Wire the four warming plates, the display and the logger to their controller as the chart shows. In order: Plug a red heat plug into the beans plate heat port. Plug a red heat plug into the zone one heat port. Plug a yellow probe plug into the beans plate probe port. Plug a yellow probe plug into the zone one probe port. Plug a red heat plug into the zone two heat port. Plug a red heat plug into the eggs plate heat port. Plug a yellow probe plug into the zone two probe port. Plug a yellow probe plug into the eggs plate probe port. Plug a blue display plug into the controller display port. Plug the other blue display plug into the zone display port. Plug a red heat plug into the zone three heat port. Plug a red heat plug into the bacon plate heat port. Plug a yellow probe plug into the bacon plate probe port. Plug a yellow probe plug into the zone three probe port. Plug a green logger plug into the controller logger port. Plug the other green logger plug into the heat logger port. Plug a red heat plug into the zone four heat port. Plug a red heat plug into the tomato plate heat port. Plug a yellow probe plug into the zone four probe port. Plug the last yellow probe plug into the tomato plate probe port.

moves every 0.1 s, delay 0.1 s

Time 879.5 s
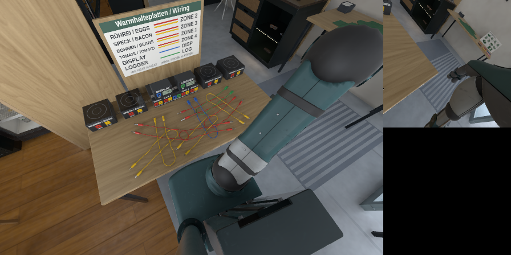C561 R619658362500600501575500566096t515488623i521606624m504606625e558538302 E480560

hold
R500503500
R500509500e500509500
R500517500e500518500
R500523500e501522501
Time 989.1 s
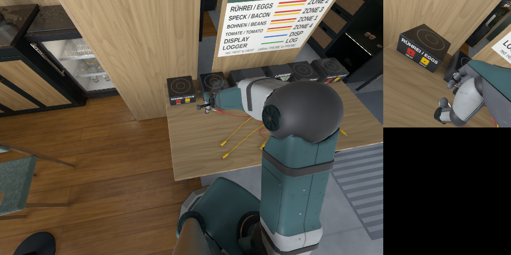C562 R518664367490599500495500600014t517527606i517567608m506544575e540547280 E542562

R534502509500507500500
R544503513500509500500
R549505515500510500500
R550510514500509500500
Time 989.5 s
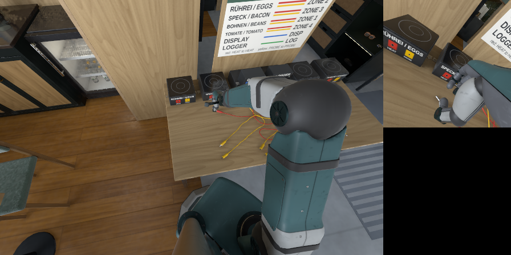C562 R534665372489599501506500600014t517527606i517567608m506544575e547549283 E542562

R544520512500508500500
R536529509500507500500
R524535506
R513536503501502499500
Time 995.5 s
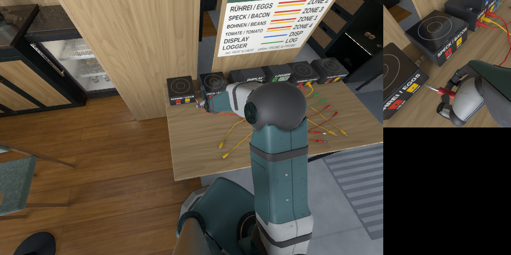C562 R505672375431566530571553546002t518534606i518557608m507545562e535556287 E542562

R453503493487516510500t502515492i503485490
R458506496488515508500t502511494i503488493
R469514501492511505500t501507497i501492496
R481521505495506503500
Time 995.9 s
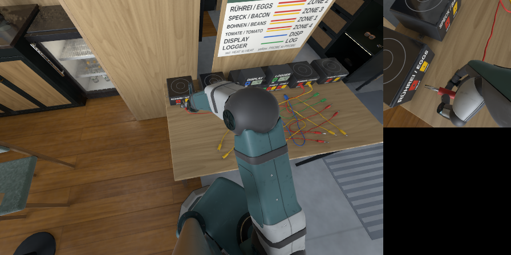C562 R483674372429561535569571514002t517535606i518557607m507545562e523562289 E542562

R489525507498503501500
R494525509499501501500
R498522508
R500516506
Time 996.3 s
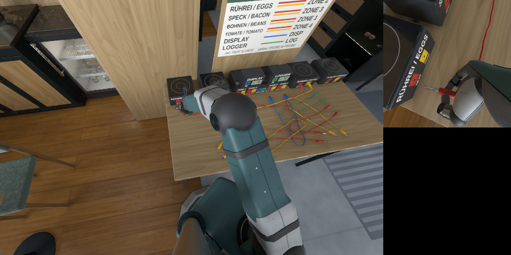C562 R479683375430562536568573509002t517534606i518557608m507545562e520569293 E542562

R501508503
hold
R501500500500501500500
hold
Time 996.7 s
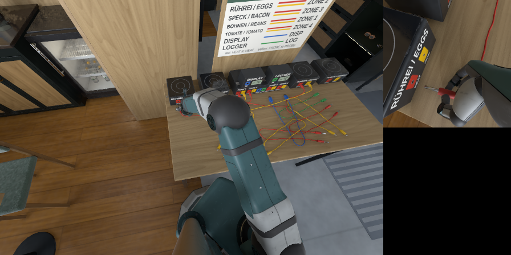C562 R479688377430562536568573509002t517534606i518557608m507545562e520573295 E542562

hold
hold
hold
R498500504501503502500
R496500509501506503500
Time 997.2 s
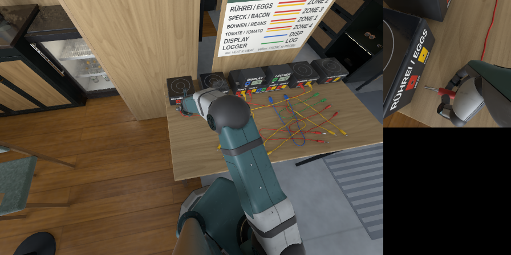C562 R479688377430561537568573508002t517534606i518557608m507545562e520573295 E542562

R495501509500506503500
R496501508500505502500
R498500505500503502500
hold
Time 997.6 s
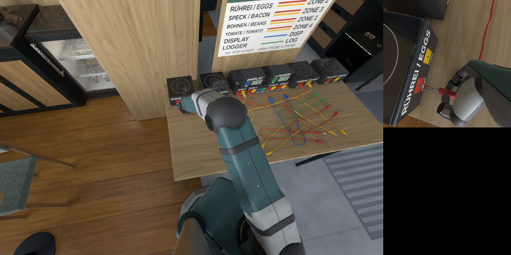C562 R477688381431558543565576503002t517534606i518557608m507545562e519576296 E542562

hold
R501500500500500500500
hold
R500500500
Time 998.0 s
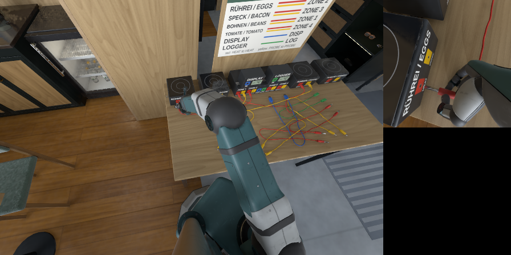C562 R477688381431558543565576503002t517534606i518557608m507545562e519576296 E542562

hold
R500500500
R500500501498500499500
R500500503497500498500
R500500505
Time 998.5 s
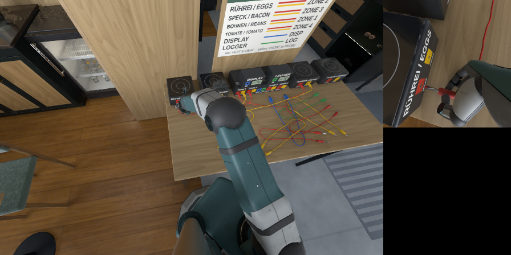C562 R477688382431559542566575501002t517534606i518557608m507545562e519576296 E542562

R499500506
R499500506
R500500505
R500500503t502509496i502490495
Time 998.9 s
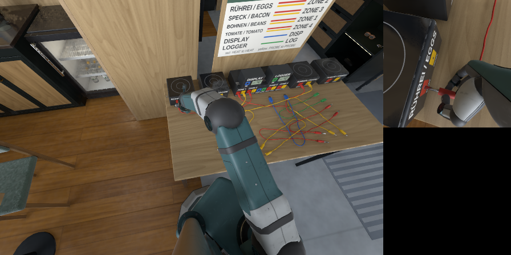C562 R477688384432560541566575501002t516534606i518557608m507545562e519579298 E542562

Rt502511495i502489494
R500500500t503513493i503487492
R500500500500500500500t503515492i503485491
R500500501499500500500t504517490i504483489
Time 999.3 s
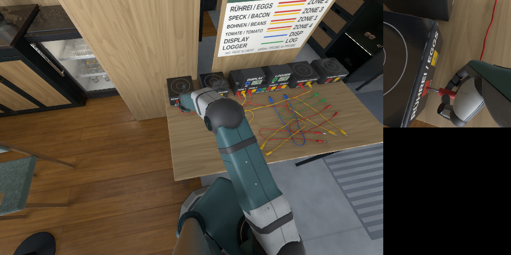C562 R476688385432560541566575501002t516534606i518557608m507545562e519579298 E542562

R499499504497500499500t504518490
R499498507495501498500
R499498507496501498500
R499498507497500499500
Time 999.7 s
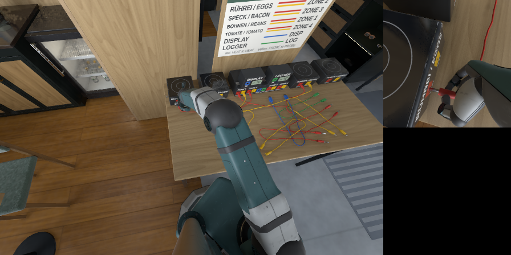C562 R476688386433563539568573497001t516534606i519557608m507545562e519581298 E542562

R498498507
R498499507
R498499507
R498499508
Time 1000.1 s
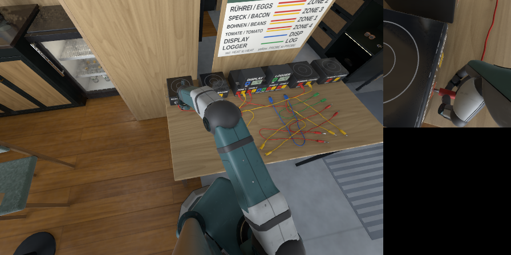C562 R476688389434565537569573496001t515535606i519557608m507545562e518584300 E542562

R498499509
R497499511
R497498512
R498498509
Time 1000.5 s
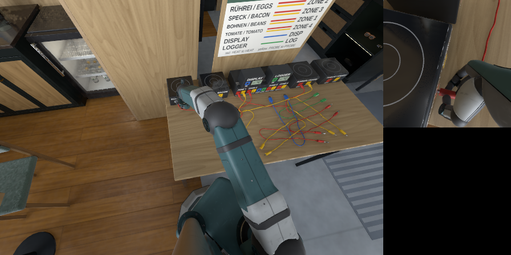C562 R475688391434565537569573496001t515535606i519557607m507545562e518586300 E542562

hold
hold
hold
R500499503
R500499501t505514493i503487493
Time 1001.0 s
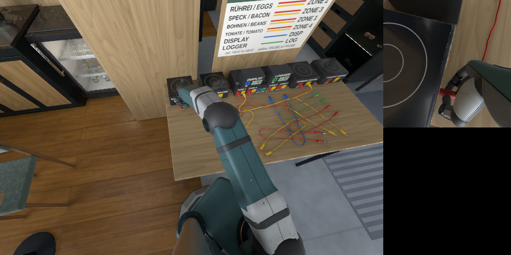C562 R475688392434565537569573496001t515535606i519557607m507545562e518587301 E542562

Rt502505498i501495498
R500500501500500500500t500499500i500501500
Rt500497500i500503500
R499500501t500495500i500504499
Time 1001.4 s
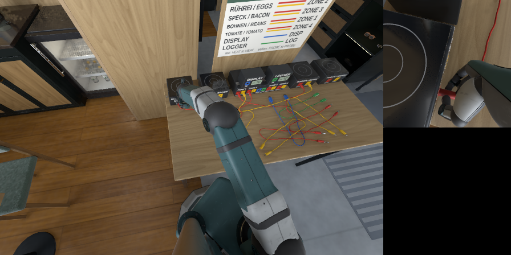C562 R476688391434565538569573496003t515534606i518558608m507545562e518586301 E542562

Rt501492500i499508499m500499505
Rt502493500i499507500m500498507
Rt502498500i499504500m500498508
Rt502502500m500500506
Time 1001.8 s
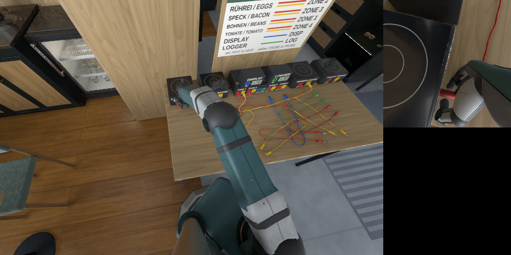C562 R475688391434565538569573496014t516525606i518566607m507543567e518587300 E542562

Rm500500503
R499501500m500500504
Rm499501504
Rm499501505
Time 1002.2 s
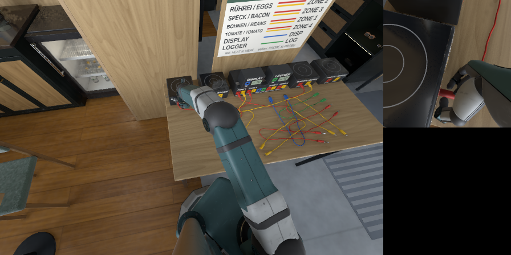C562 R475687391434565538569573496011t517528606i517566607m506542571e518586300 E542562

Rm500501505
R500501500m500501506
R504497497500501500500m500502506
R509491494t500499500i500501500
R512484491500501500500m500501501
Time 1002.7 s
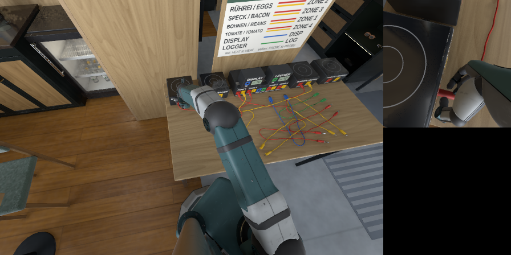C562 R476687390434565538569573495012t517528606i517566607m506543576e519585300 E542562

R513479487m500500498
R510472482501498500500t500499500
R507467477502494499500m500500498
R502470470504484496500m500499498
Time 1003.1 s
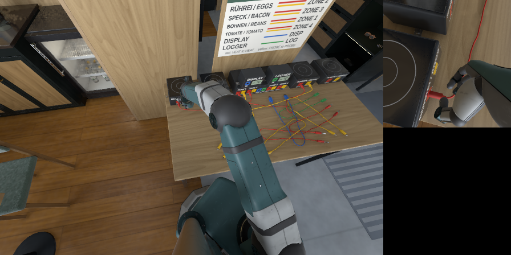C562 R482676383434564538569572498013t517527606i517567607m506544576e523568293 E542562

R498477466506474494500
R495483465508470492500
R494487465508469492500
R493490465509469491500
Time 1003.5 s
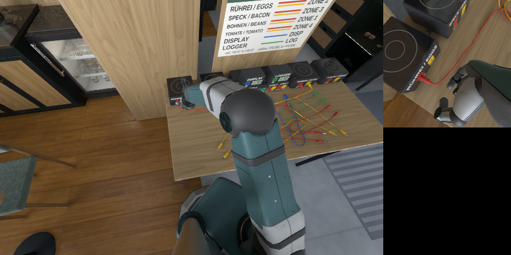C562 R481666368429568518570564532013t517527606i517567607m506543574e525555283 E542562

R493494465509470491500
R492497465509470491500
R492498466510470491500
R492498466510470491500
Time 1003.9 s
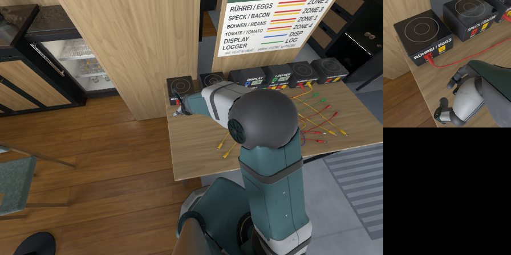C562 R478664354434575499557550565013t517527606i517567607m506543574e525549277 E542562

R492499465510470490500
R492499465510470490500
R491499466511470490500
R491499466511471490500
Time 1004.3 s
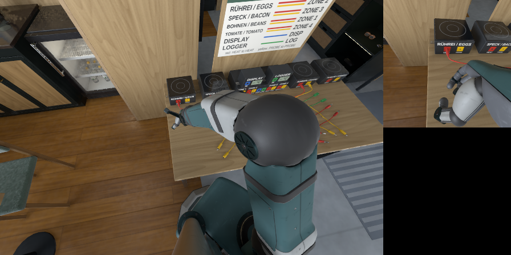C562 R476664337453587484521528594013t517527606i517567607m506543574e525543268 E542562

R491499465511471490500
R492499465512471490500
R492499466512471490500
R491499467511472491500
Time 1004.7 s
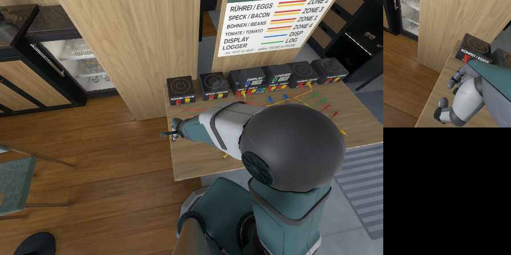C562 R474664322475596485480510597013t517527606i517567607m506543574e525539261 E542562

R492500469511475492500
R494500476508481494500
R495500483505487496500
R496500491503493498500
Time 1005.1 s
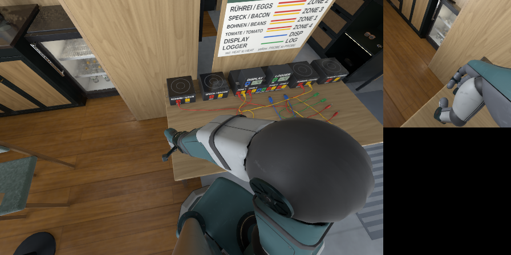C562 R472664312489599493451501587013t517527606i517567607m506543574e525537257 E542562

hold
hold
hold
hold
hold
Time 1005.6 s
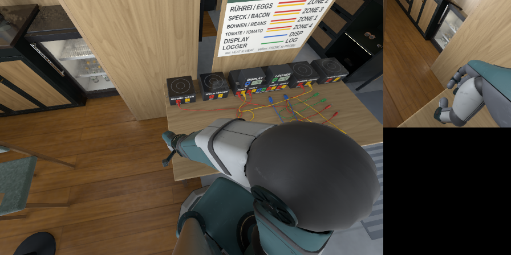C562 R472664310491599495446500584013t517527606i517567607m506543574e525537255 E542562

B504500495
B511500485
R502500501 B519500473
B526499462
